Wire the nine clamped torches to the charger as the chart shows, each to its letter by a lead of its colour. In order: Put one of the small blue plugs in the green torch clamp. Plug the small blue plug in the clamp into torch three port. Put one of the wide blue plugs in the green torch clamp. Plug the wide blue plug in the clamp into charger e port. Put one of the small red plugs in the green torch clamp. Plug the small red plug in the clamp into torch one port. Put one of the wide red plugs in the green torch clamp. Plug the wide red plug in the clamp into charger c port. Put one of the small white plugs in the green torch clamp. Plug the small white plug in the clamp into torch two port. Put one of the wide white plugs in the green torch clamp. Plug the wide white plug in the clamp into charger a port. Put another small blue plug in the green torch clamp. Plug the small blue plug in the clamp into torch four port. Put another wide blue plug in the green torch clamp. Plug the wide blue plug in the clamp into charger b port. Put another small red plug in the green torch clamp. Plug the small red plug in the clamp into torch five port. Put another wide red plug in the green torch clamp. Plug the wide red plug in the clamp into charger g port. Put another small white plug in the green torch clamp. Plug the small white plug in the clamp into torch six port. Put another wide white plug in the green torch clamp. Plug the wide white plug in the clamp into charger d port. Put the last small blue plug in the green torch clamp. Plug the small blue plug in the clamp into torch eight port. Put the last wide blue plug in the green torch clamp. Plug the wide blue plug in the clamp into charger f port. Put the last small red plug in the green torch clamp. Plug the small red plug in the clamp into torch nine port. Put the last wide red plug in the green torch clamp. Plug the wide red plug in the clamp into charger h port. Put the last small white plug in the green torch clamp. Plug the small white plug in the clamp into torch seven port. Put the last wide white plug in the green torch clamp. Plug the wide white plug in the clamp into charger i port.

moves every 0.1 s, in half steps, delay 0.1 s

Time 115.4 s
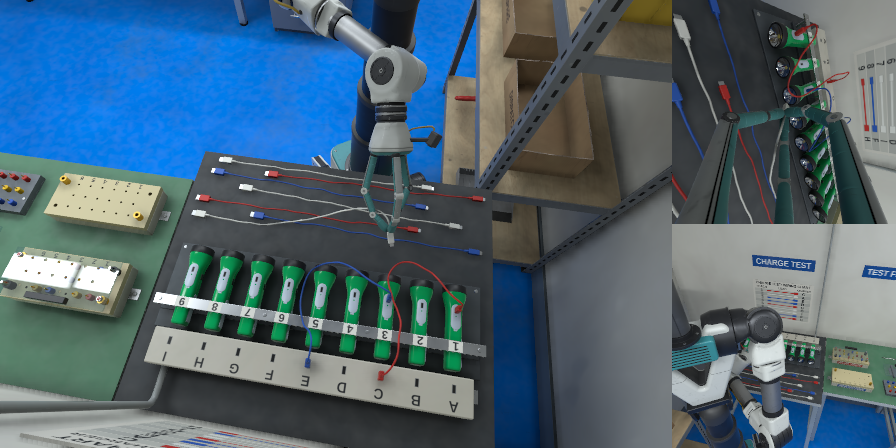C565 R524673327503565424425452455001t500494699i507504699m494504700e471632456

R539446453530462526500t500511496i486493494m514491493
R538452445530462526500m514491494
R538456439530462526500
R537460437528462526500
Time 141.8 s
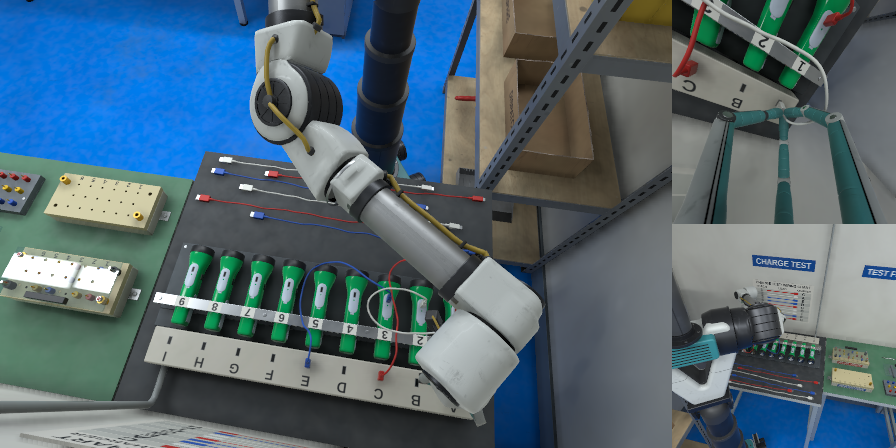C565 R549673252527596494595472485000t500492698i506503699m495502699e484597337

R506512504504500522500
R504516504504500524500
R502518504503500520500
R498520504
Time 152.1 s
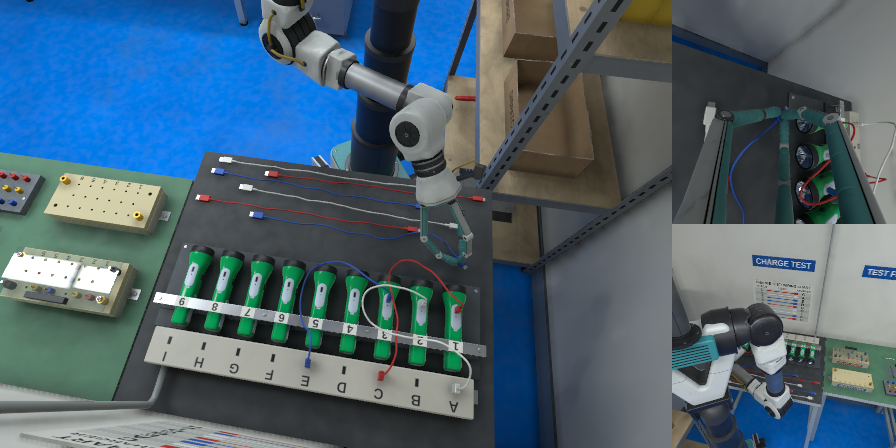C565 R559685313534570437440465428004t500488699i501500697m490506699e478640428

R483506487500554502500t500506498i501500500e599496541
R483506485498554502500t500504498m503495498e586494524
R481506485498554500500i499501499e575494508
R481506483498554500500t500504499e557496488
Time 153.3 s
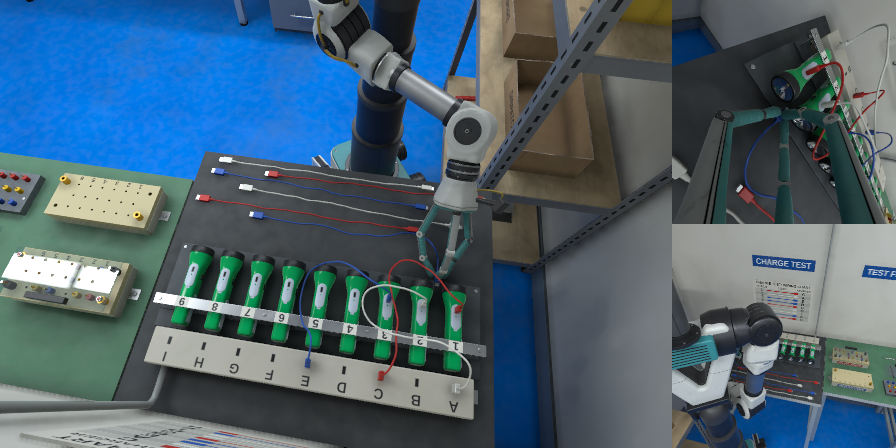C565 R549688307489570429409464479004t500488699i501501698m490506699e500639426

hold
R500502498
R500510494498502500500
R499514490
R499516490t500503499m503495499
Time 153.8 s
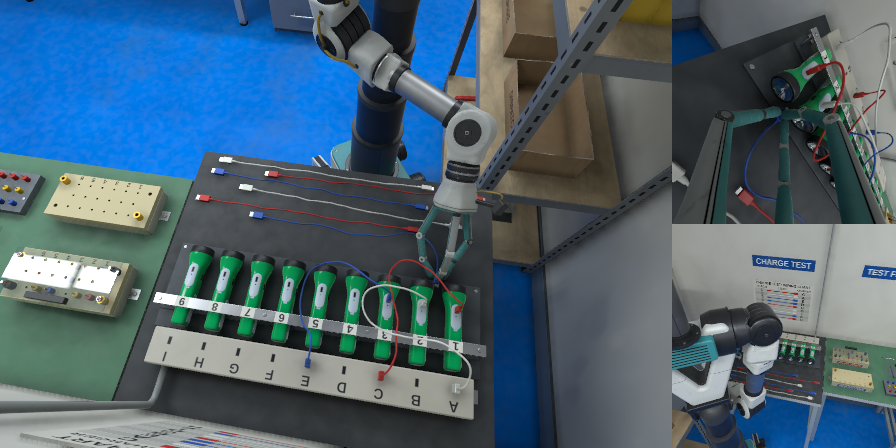C565 R549689306488570429409464480004t500488699i501501698m490506699e500639426

R499510492t500502500m502498500
Rt500499500m500501500
Ri501501500m499500500
Rt500498500i502501500m498500499
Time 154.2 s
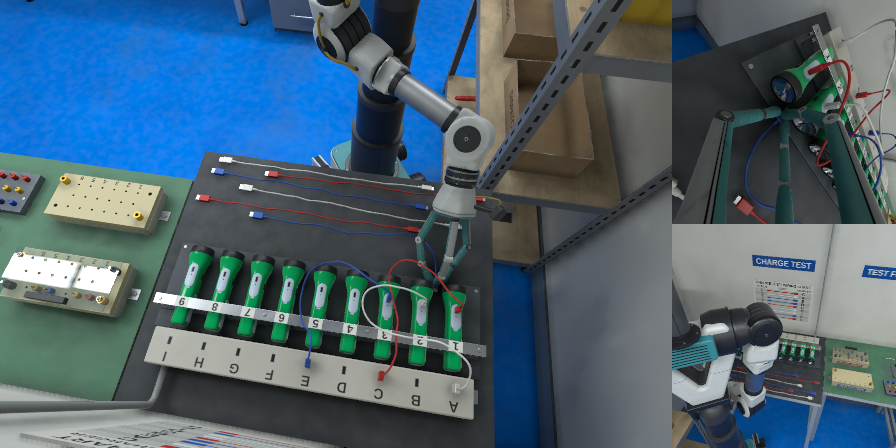C565 R549691305488569429409464480005t500488699i501501698m489508700e500639425

Rt500497500i503502500m498500499
Rt500495500i504502500m496501500
Rt500494500
Rm497501500
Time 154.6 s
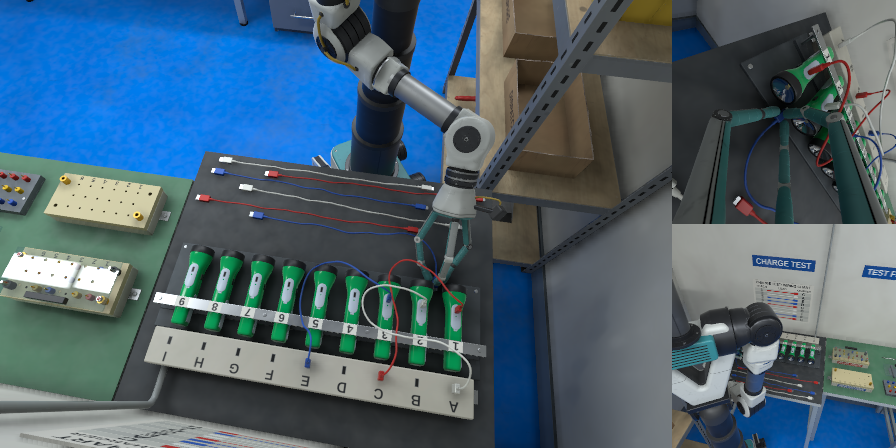C565 R549691304488569429409464480011t500485698i505503698m487508699e500639424

Rt500495501m497501500
hold
R502496502m497501501
R502488504t500494502i503502501m496501501
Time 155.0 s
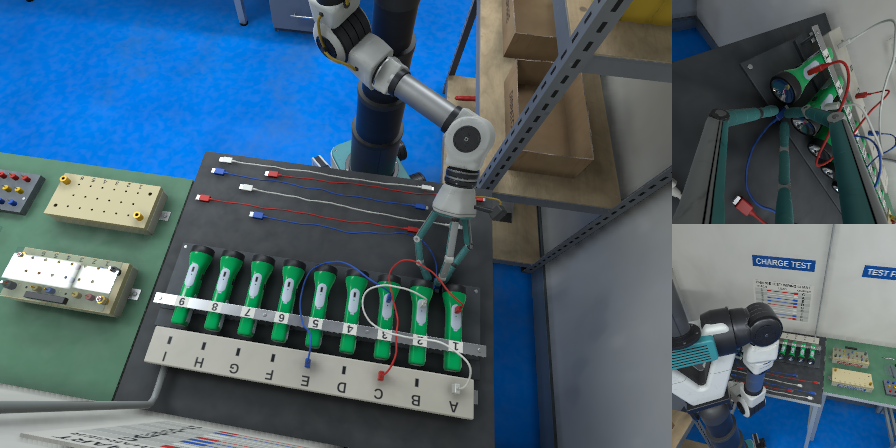C565 R549690304488569429409464480014t500484698i506503698m485509699e500639424

R503488512492500501500t500493502i508505501
R504494522480500503500i508505501
R502504530470500504500t500501500i506503501m502499500
R505510536464498505500t500504500
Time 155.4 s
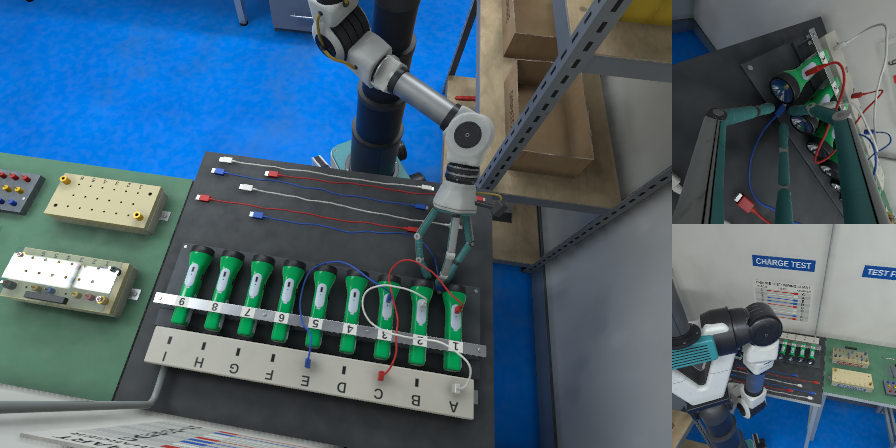C565 R549689306487564424409461483027t500477700i514508699m482510700e498639427

R506508530470498504500t500505500i501501501
hold
hold
hold
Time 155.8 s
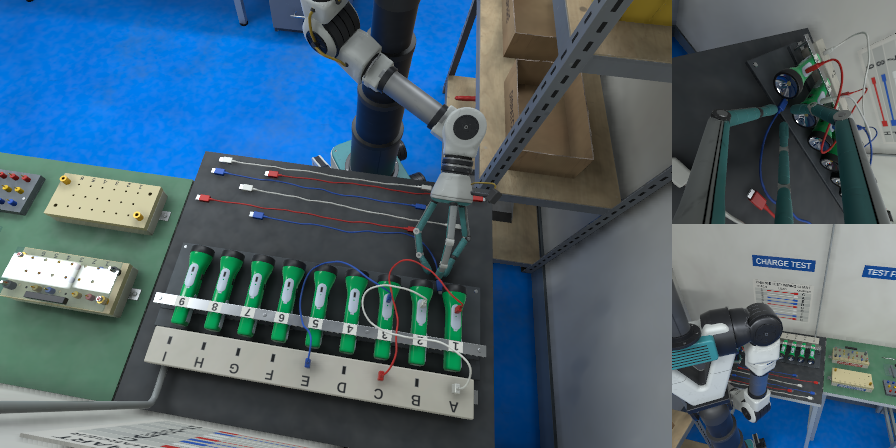C565 R550690309486554417410458488023t500482700i515509700m484509700e494640429

hold
hold
R504504498500488500500t500503499i498498499m502499499
R506512494500480500500i498499500m503499500
R503518492500478500500t500505498i494497498m506497498
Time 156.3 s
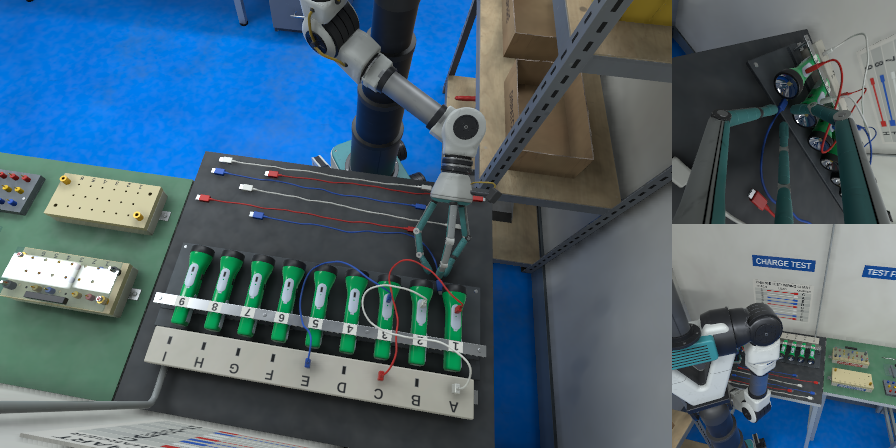C565 R550690309487553416410458487022t500483700i515509700m484509699e493640429

R502518494t500500501i499500500m501500500
R502514498t500499501
Rm498501501
hold
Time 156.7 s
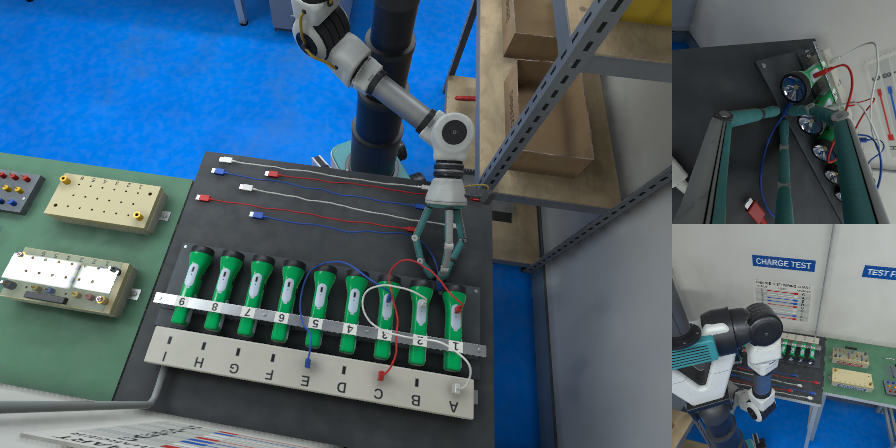C565 R551692308495553415412458479015t500487699i512507699m488508699e489640428

Rt500501501i498499500m500499501
Rt500503501i496497501m502497501
Rt500504500i496497500
Rt500505500i496497500m504496500
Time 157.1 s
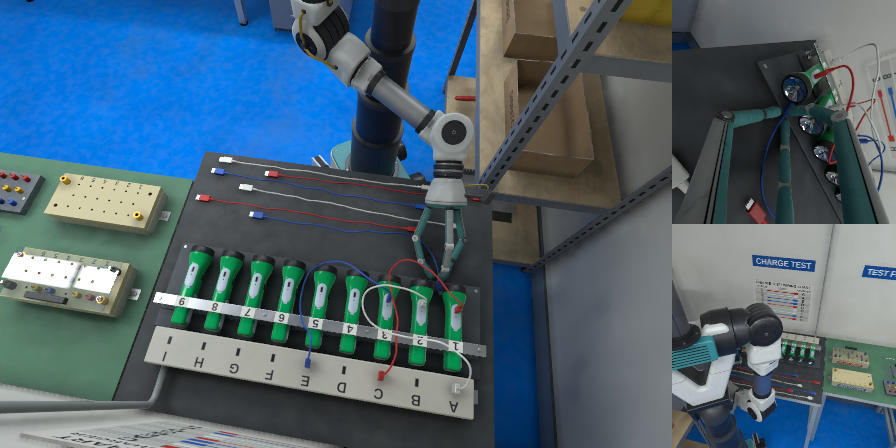C565 R551693308495553415412458478010t500490700i510506700m490508700e489640428

Rt500505500i499499499m504496500
Rt500504500m504496500
Rt500500499m504496500
Rt500504498i494497498m504496498
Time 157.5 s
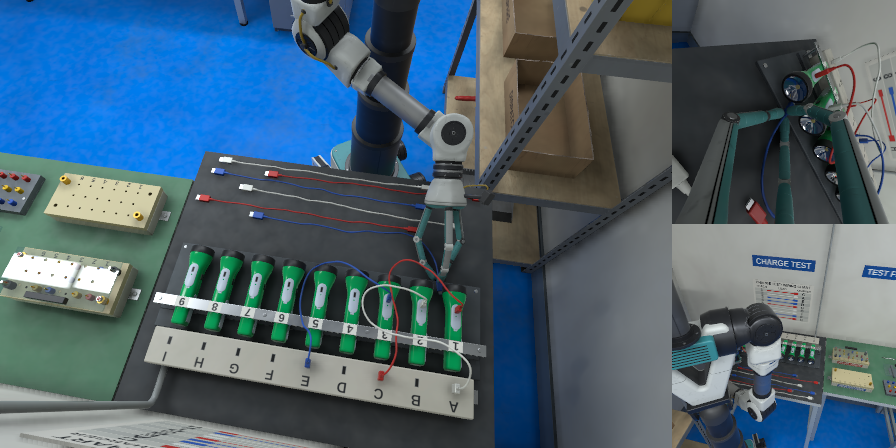C565 R551693308495553415412458478005t500494700i511506700m493505700e488640428

Rt500508497i488494496m509493495
Rt500512496i484492494m513491493
R502498502
R503494508m512492494
R503488514
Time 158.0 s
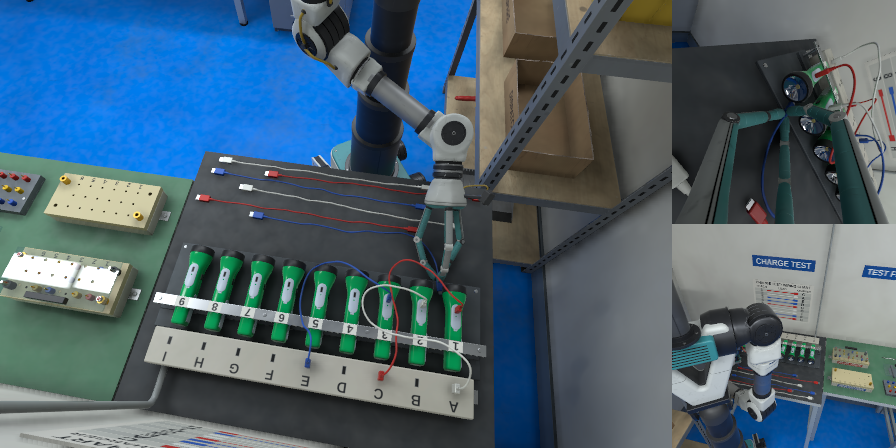C565 R551693308495553415412458479003t500495699i510506699m494504699e489640428

R503482520
R504476524
R504472526e495498518
R506470526t500506498i492495497m508494496e495498516
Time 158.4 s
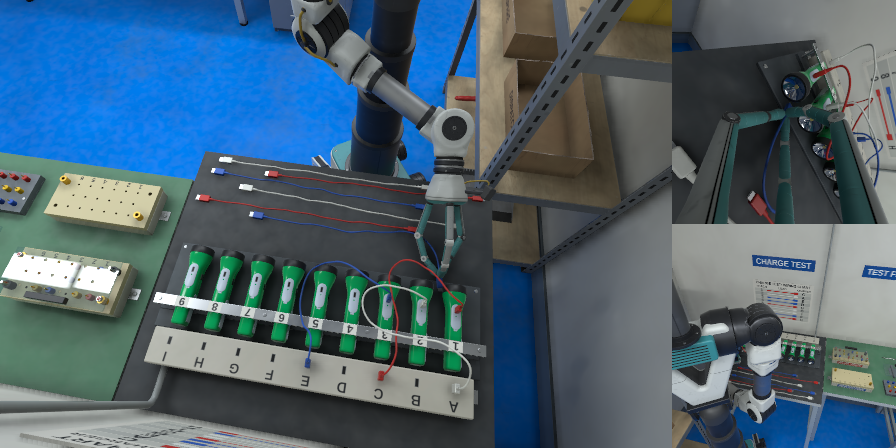C565 R551691310495553416412458478001t500496699i507505699m495505699e488640430

R503476520
hold
hold
hold
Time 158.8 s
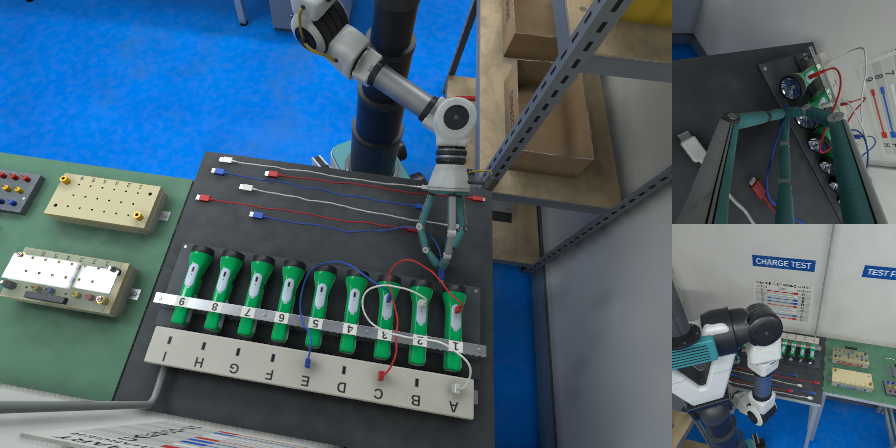C565 R552687313495553416412458478001t500495699i507504699m494505699e488640432

hold
R500472530506492506500
R496446556513484511500
R483424569521476516500e464490553
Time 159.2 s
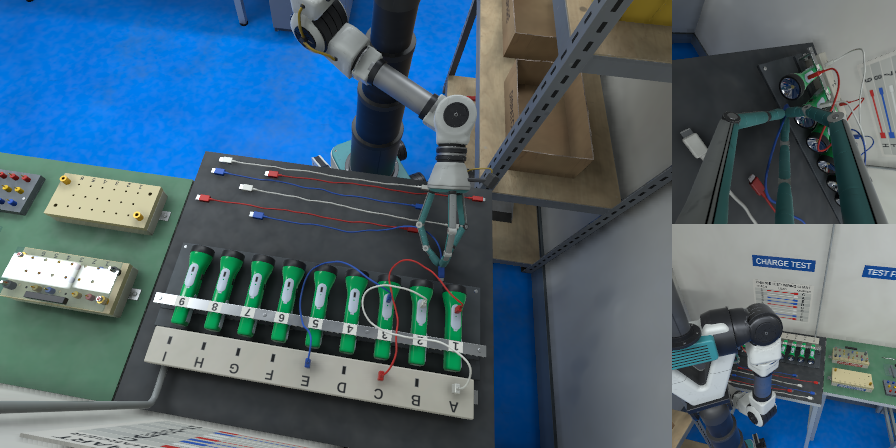C565 R552686314496554416413457476001t500495699i507504699m494505699e488640433

R466416561524470520500e453490540
R451416538526466522500e447494514
R441420518528464522500t500508497i490494496m510493495e445500488
R432428501530464524500t500509497i489494496m512492495e443504462
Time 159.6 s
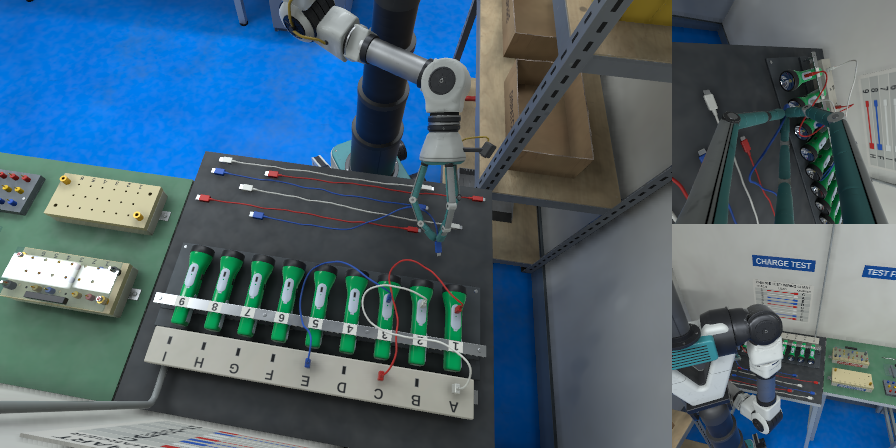C565 R545673324503566425424453455001t500495699i507504699m494505699e479638439

R425436486530462524500i488493495e443506438
R420446472530462524500e444506418
R417452464530462524500t500509496e445504402
R417456458530462524500e446498390
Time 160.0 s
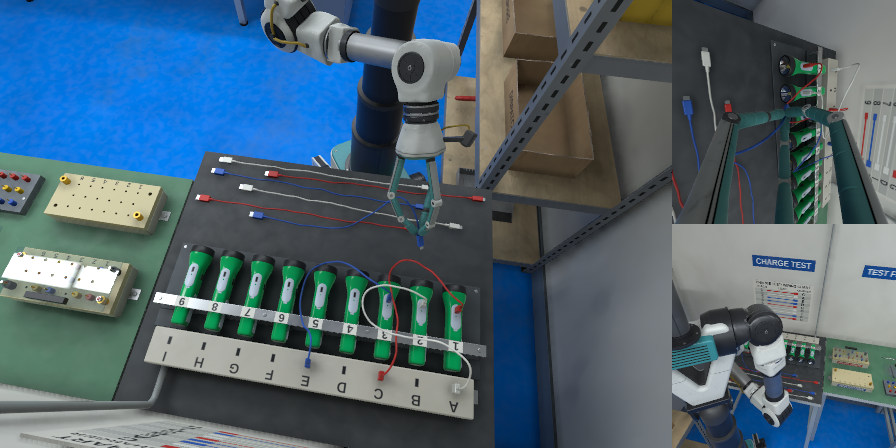C565 R535666322508576436439453436000t500496699i507504699m494505699e472639432

R416458456530462526500e445492384
R418462454530462526500e447486382
R422468454528460526500t500508497i489495496m511492495e449480383
R430478453526460524500t500506498i492496497m508494496e452476389
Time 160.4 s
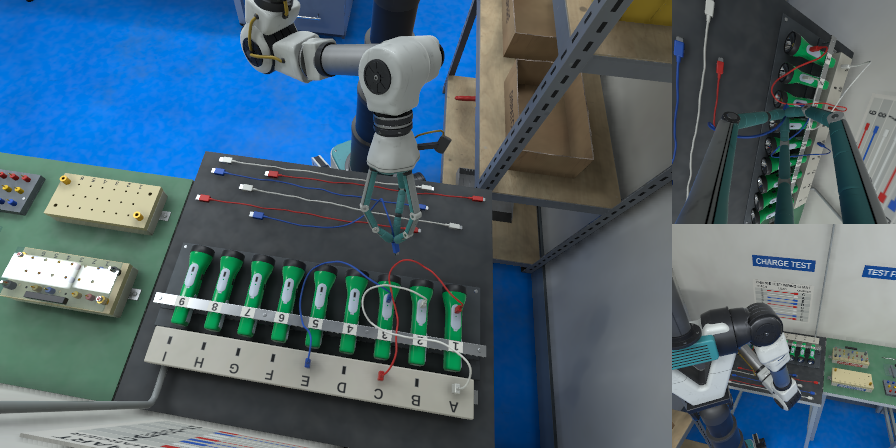C565 R522661316509586451460458419000t500495699i507503699m494505699e463638415

R440486450524458524500
R450498448520458525500
R458506447518456525500
R464514447518456525500
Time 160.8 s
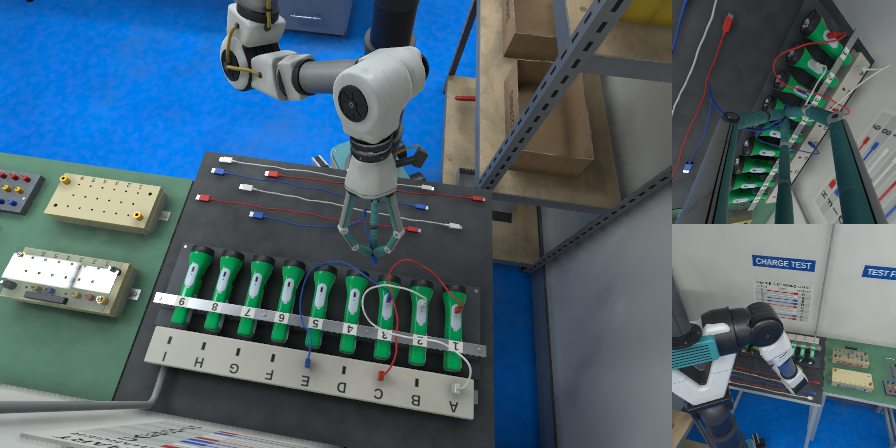C565 R512660309507593464485465408001t500495699i507504699m494505699e456634399

R468516448518458525500
R472520450520460525500
R478522453524464524500
R487526459528468524500
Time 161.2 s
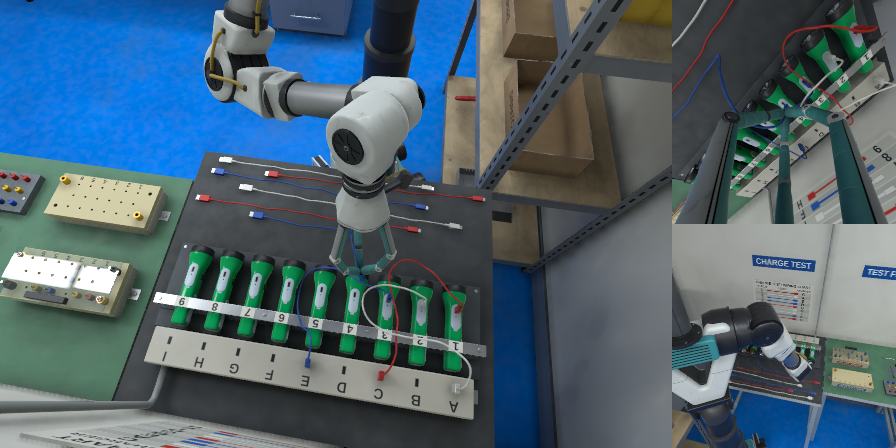C565 R507663301501597474511474404001t500495699i507504699m494505699e452629385

R495528462534474524500
R504530468538478525500e529454400
R508530473538482525500e524444396
R505520482527488518500e512450421
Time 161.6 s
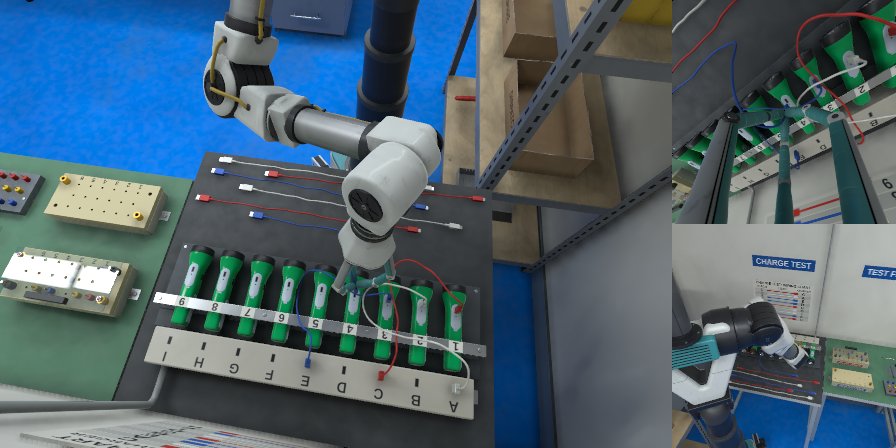C565 R505668296491599492528495404001t500495699i507504699m494505699e455623371

Rt500508498i490495497m510493496
R498502498506498504500t500509497i489494496m511492495
Rt500507498i492496497m508494497
hold
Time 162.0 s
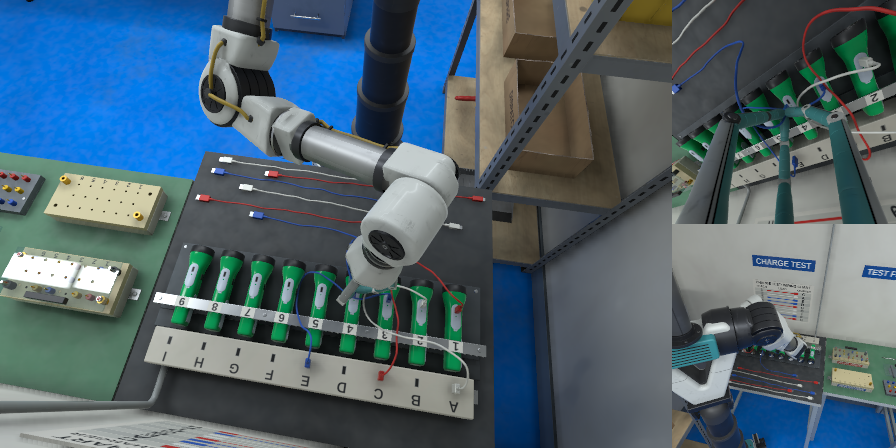C565 R505671294485599501531506405001t500495699i507504699m494505699e457617362

hold
Ri491496497m509493496
R502498504
R506504506498506504500e502498496
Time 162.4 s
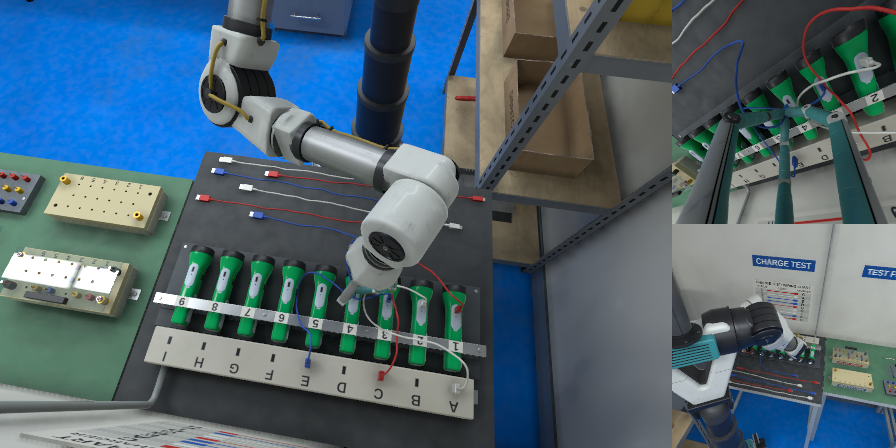C565 R505671294485599501531506405001t500495699i507504699m494505699e457617361

R509510507498512506500
R509508507
hold
hold
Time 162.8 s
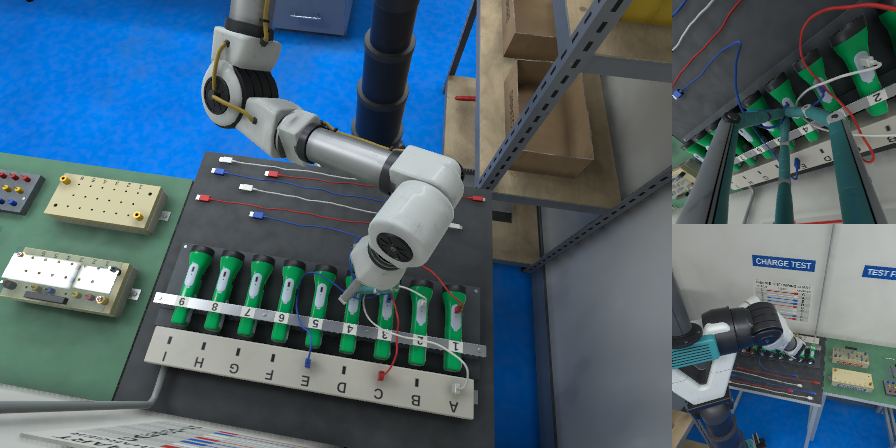C565 R506672295483598501527506404001t500495699i507504699m494505699e458617361

hold
R500500502500500502500e494494494
R500502502e489490493
R498504502e485486489
R498506502e481484491
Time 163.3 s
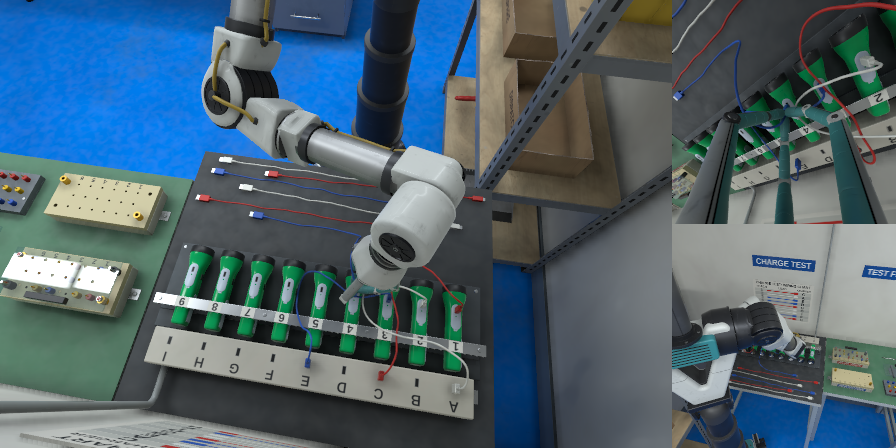C565 R506672295482598502526506404001t500495699i507504699m494505699e458617361

R500508504e481484491
R500510504500500496500e477486494
R498512504500500494500e474486496
R498514506499500492500t500509497i489494496m511492495e470486500
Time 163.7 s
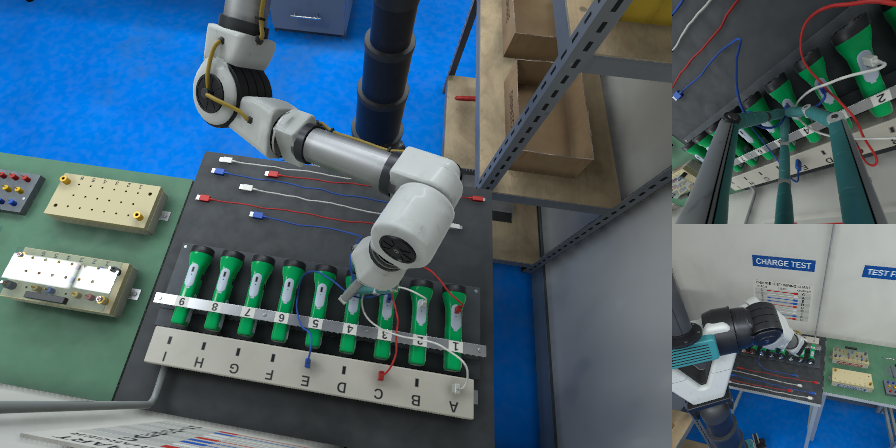C565 R505673295482598501526506404001t500495699i507504699m494505699e456615359

R499518508t500510496i488494495m513492494e470488500
R499522508502500494500i488493495e476492504
R501524508502500496500
hold
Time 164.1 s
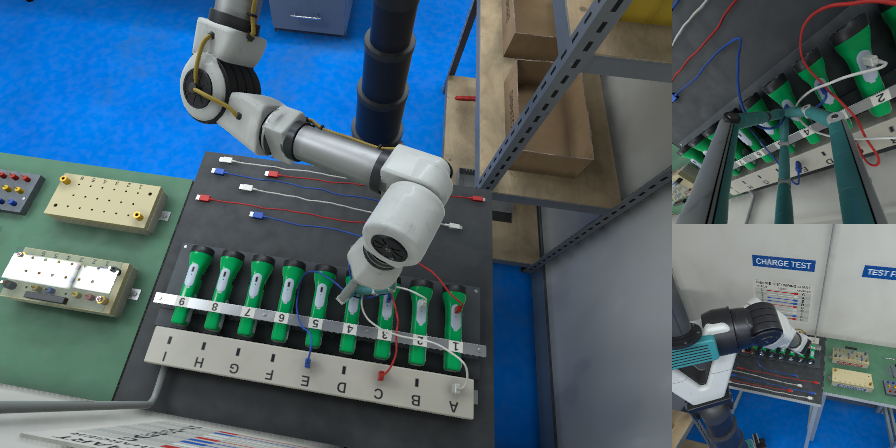C565 R505674295485599500526504404000t500496699i507504698m494504699e452613359

hold
hold
R500506504
R500498502t500509497i490494497m512492496
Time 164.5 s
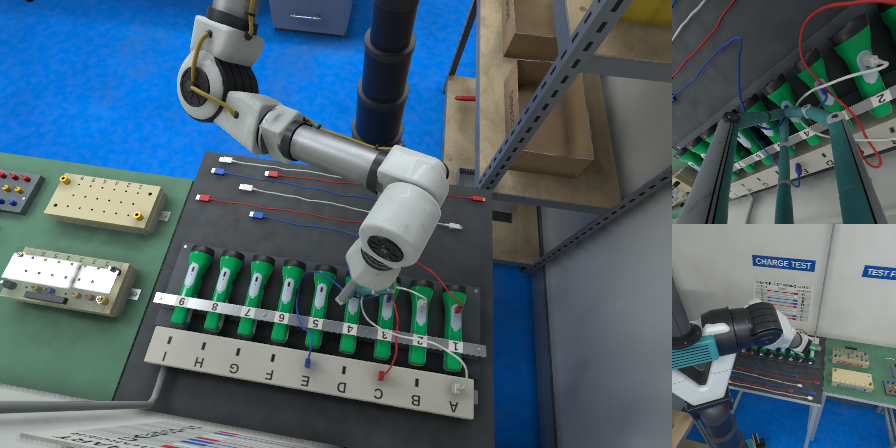C565 R505675295486599500526504404000t500496699i507503698m493504699e451612359

Rt500504498i493497498m508495497
Rt500496500i500501500m500499499
R502498504t500491501i505504501m494502501
Rt500491501i505504501m493503501
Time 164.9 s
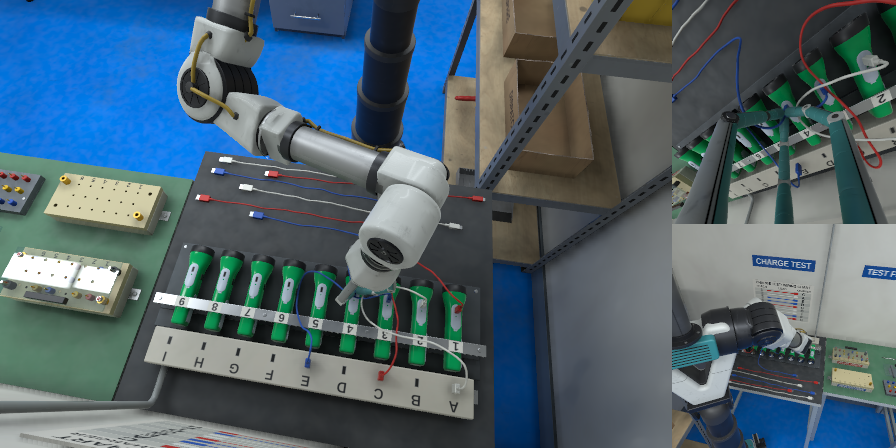C565 R505675295486599501526505404003t500493699i508504699m493504699e451612359

Ri505504501
Ri503501500m498501500
Ri501500500
R502492502t500498500i501501500m499501500
R504470502496500498500i501501500e479478488
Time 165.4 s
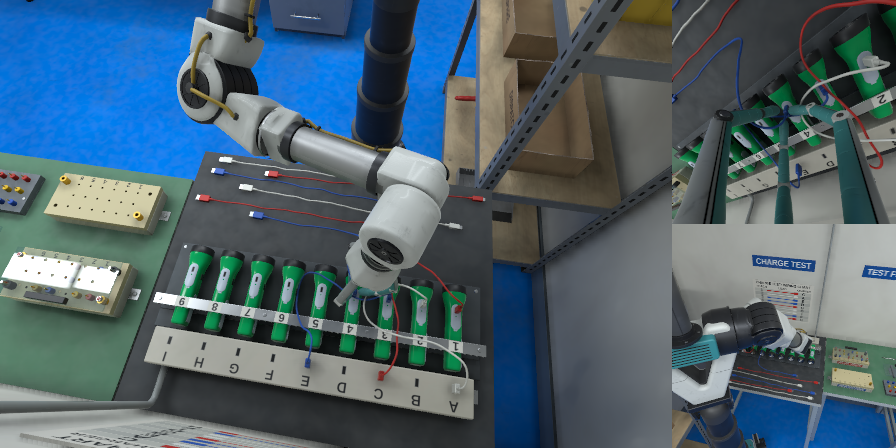C565 R505675295486599501526505404017t500485700i513507699m487507700e451612359

R506444504492500497500t500498500i502501500m498501500e458456477
R505420510484498495500e432434473
R500412520479494492500t500498500i502501500m498501500e419434488
R483422535475488492500i502501500m498501500e407444513
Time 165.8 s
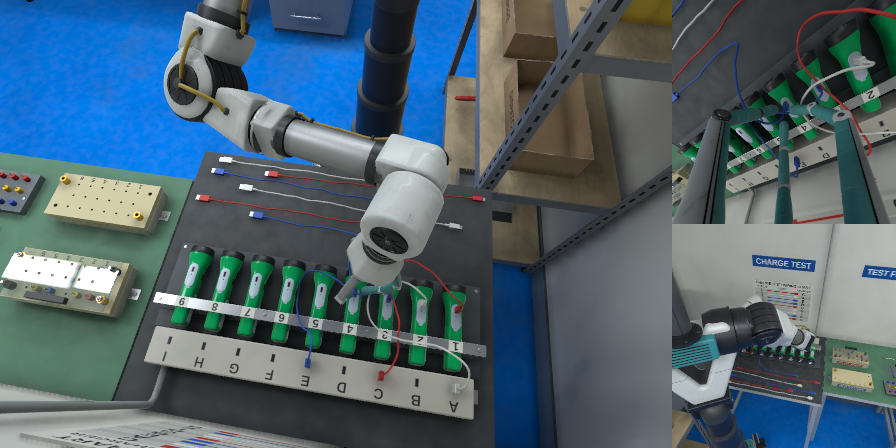C565 R506669295487599498526501404021t500483700i514508699m485508700e446608356

R466442553473482494500e397452538
R443470572476472502500
R426490586478466506500
R419508592485460513500
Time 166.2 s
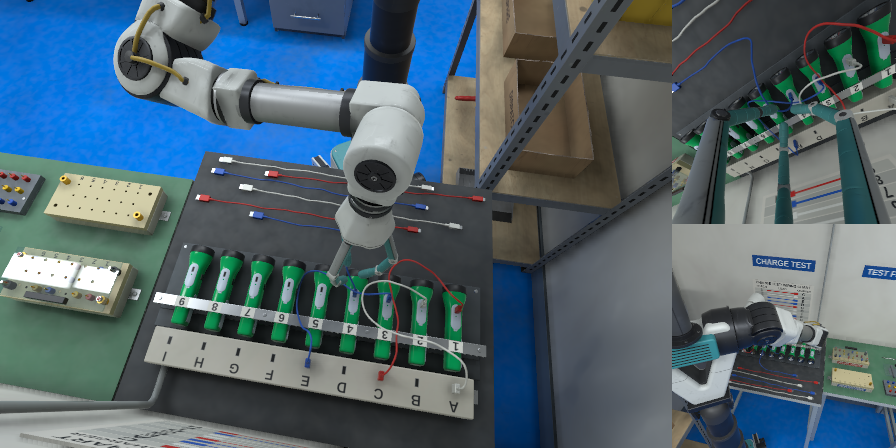C565 R502659300491598483534487407024t500481700i516509699m484509700e431600360

R417516592491460517500
R426522584501462520500
R433524573510464523500
R442526562518468529500
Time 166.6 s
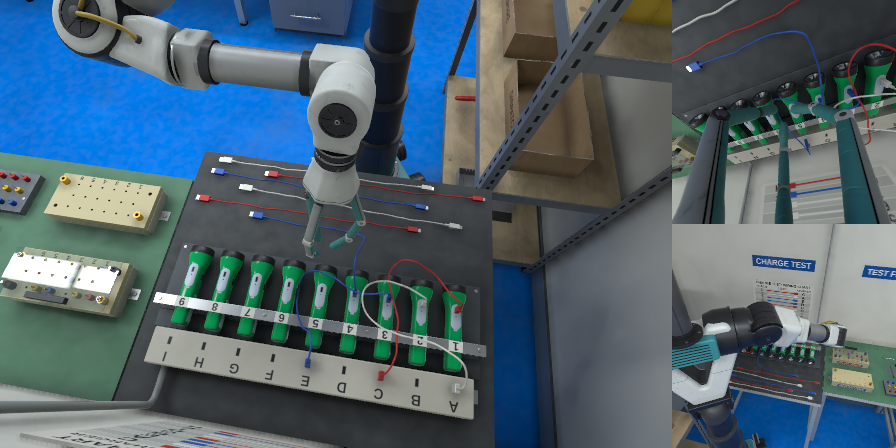C565 R488661315488596474556485418024t500481700i516509699m483509700e413587371

R448526556522470532500
R452526554526470532500
R452526554529472534500
R452526554529472534500
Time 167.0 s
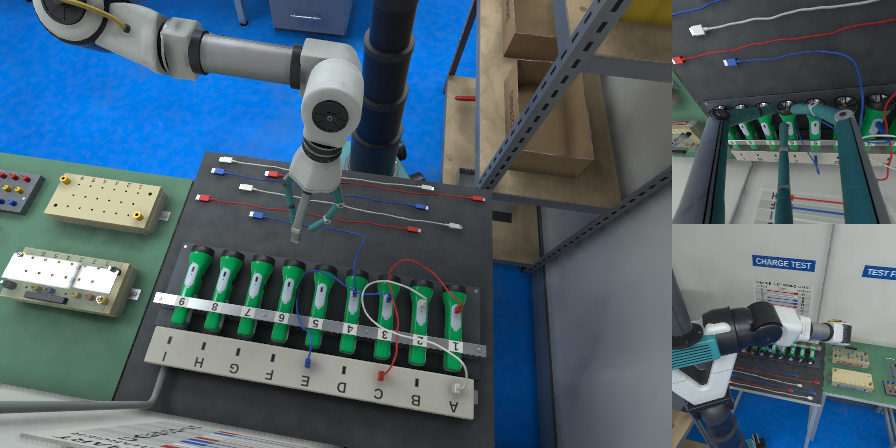C565 R479665323477596481569502427024t500481700i516509699m483509700e412586371

R452526552527472534500
R452528552527472534500
R452528552527472534500
R454528554527472534500
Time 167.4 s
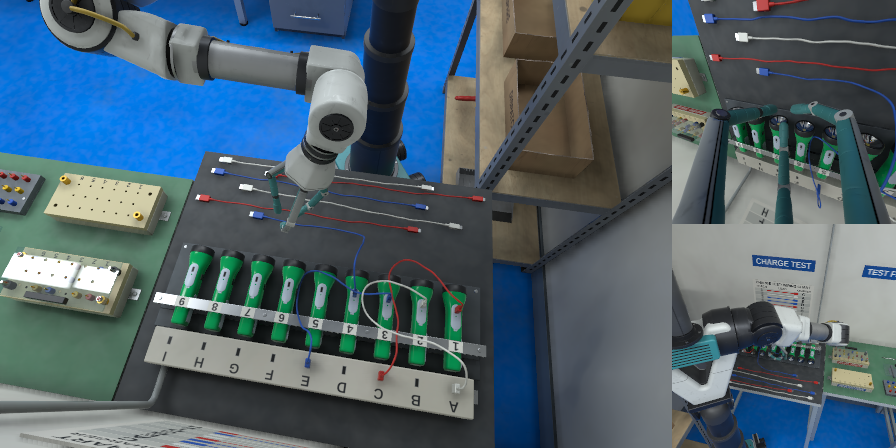C565 R471670332463592490577525441024t500481700i516509699m483509700e414588370

R456530551526472532500
R457532547528472532500
R461538543530474532500
R468544534532478532500e531528486
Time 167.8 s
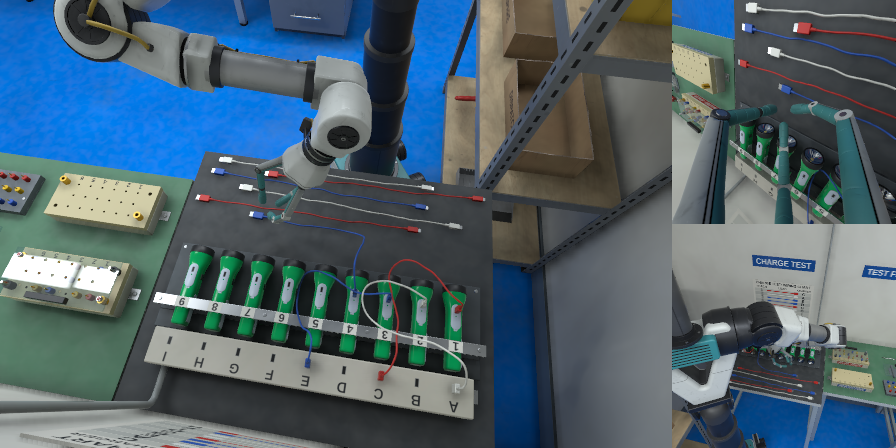C565 R462674340448585497578546458024t500481700i516509699m483509700e416592370

R476552524536480529500e540522469
R485558513538484527500e553516452
R490558505538486525500e558514446
R494542502527490518500e545508459
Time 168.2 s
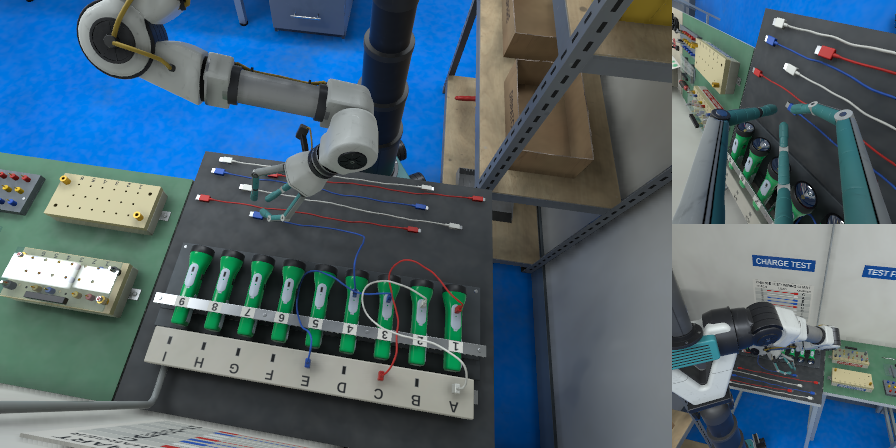C565 R457681345435576505573564477024t500481700i516509699m483509700e422596367

R498524500517494511500
R498506502
hold
hold
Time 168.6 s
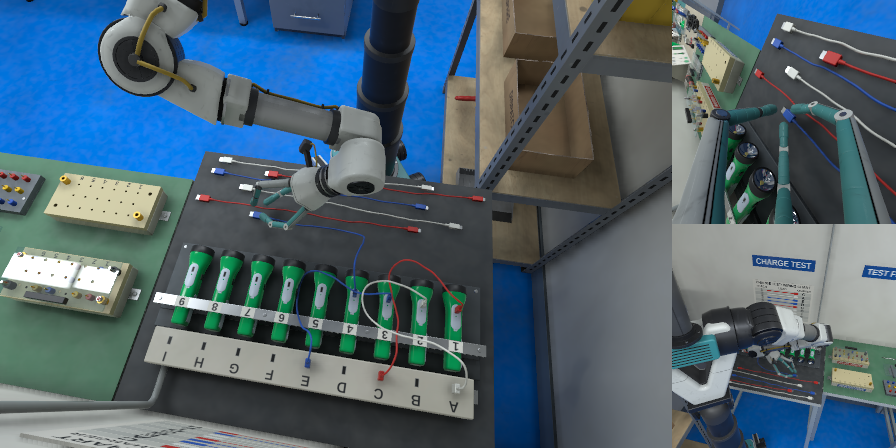C565 R456687345429569511568572489025t500481700i516509699m483509700e428598361

R500498502
R500500502
R490512497500506500500e496490494
R479524490500510500500e495482488
R479528488e497484486
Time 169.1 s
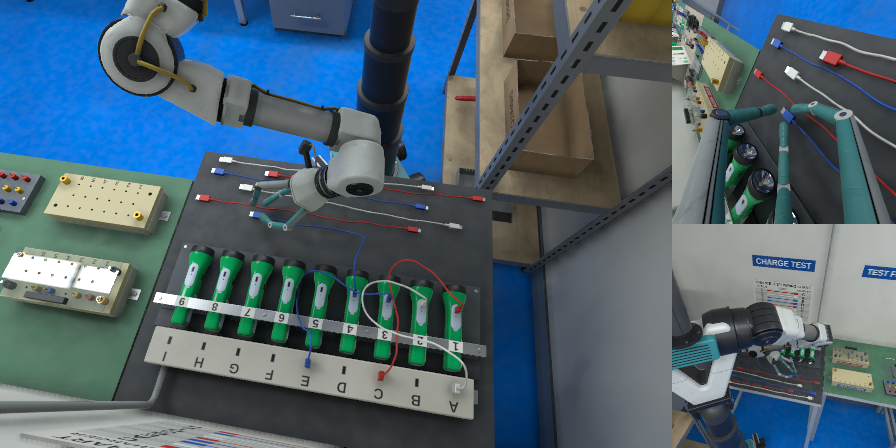C565 R455688345429569512568572489024t500481700i516509699m483509700e428598361

R487526491
R496522496
R500518500
R500512500
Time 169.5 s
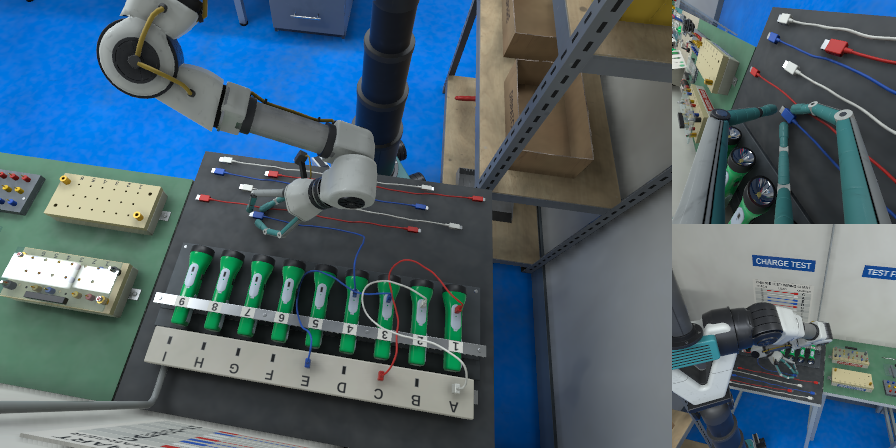C565 R453692343429569515568572486024t500481700i516508699m484509700e429597359

Ri500502501m500502500
Ri500504501
Rt500506500i496502501m505501501
hold
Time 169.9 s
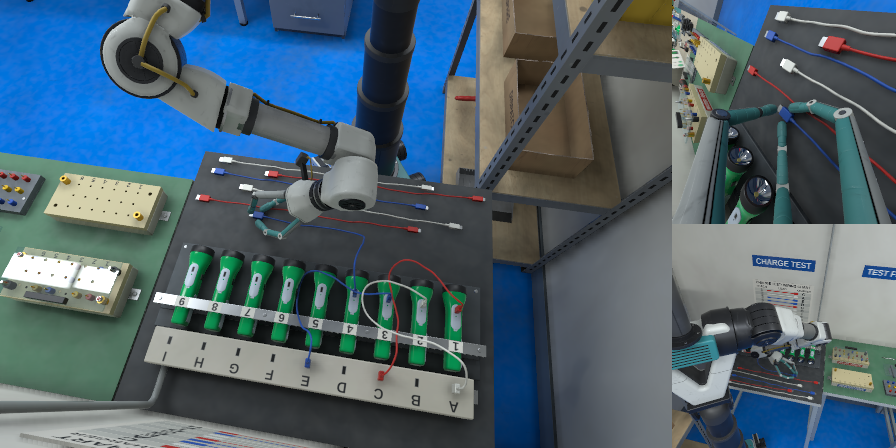C565 R453693343429569515568572486022t500482700i517505698m484506699e429597359

R496504502498500500500t500506500
Rt500506500i495502501m506500500
Rt500506500i494502501m506500500
Rt500506500m506499500
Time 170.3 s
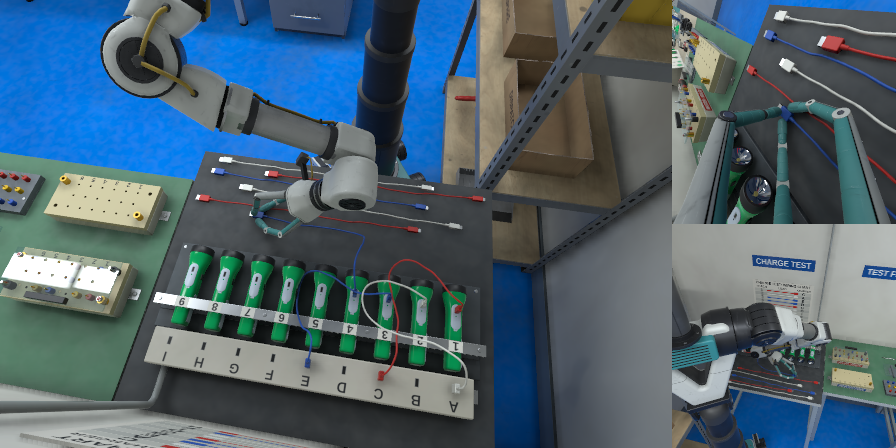C565 R453693343430570515568572486012t500491700i516504699m489504700e429597359

Rt500506500i498504500m501502500
Rt500501499i496504499m503501499
Rt500505498i490500498m509497497
Rt500508497i486498497m512495496
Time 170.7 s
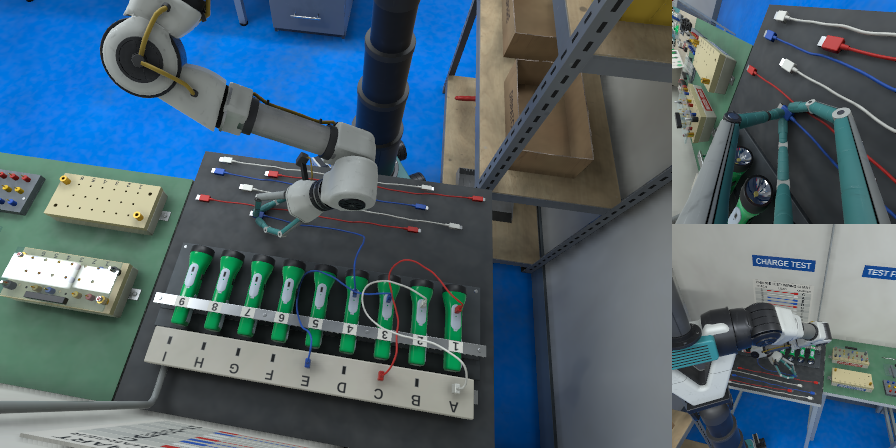C565 R453693343430570515568572486009t500494700i517504699m490504700e429597359

R494498502
R494490502
R496478502500492500500
R498468502500480500500
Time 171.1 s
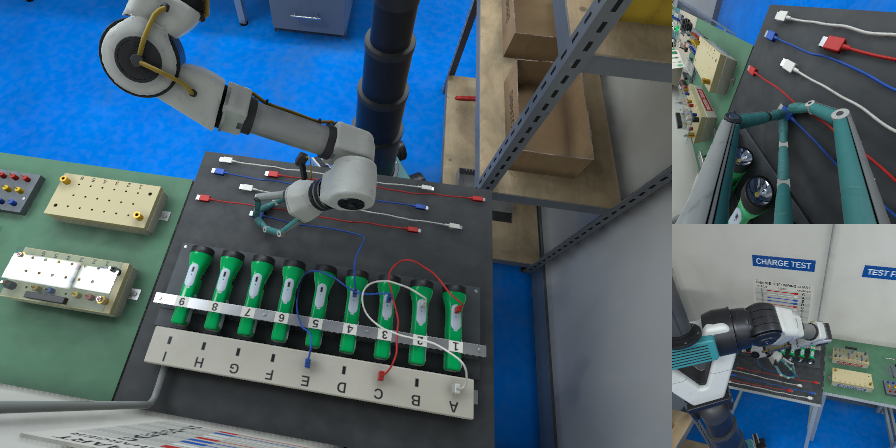C565 R452692343430569514568572486006t500498699i515505699m491504700e428596360

R502466500500468500500t500502499i491498498m509496497
R502470498500458500500
R502476494498454502500
R501482492498450502500
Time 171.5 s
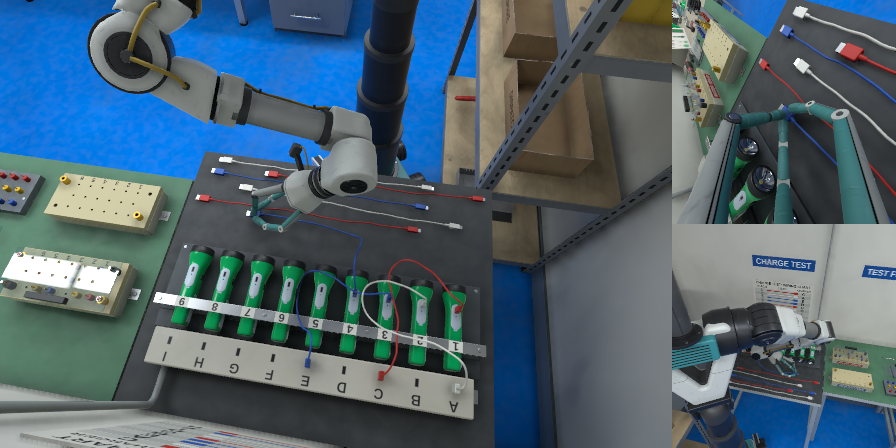C565 R452688342428570503570572497006t500498699i515505700m491504700e427595360

R501486490500450502500
R499488490500450500500
R497490488500450500500
R497490488500450500500
